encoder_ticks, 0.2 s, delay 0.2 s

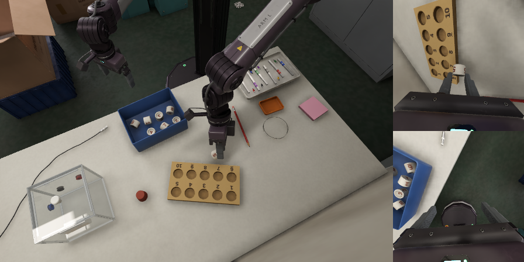R joints 26 -10 -17 77 -6 -106 25, 551 -38 95, 0 0 -100, 0 -100 0, 110. L joints 79 50 -104 72 -53 -24 39, 615 417 63, 35 30 -89, -86 -26 -43, 29. Torso joints 782. Camera 863 489 745, -36 -23 -90, -49 87 -3
2348,1929,1853,2930,1985,846,2336,110,2946,2620,867,2870,1445,1770,2494,29,782

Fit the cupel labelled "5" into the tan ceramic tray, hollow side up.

2348,1928,1853,2931,1985,845,2336,110,2968,2554,809,2783,1449,1737,2331,20,782
